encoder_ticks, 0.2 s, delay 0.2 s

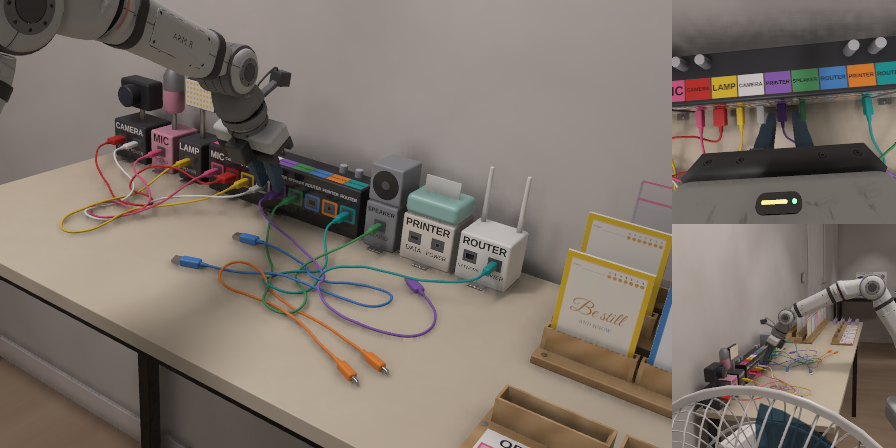R joints 15 25 90 -3 37 5, 697 -182 69, 45 -15 -88, -31 -95 1, 23. Torso joints 271. Camera -368 -555 508, 89 21 -41, 27 -96 8
2223,2335,3069,2017,2465,2101,23,271

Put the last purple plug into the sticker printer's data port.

2352,2300,3078,2201,2518,1735,30,271
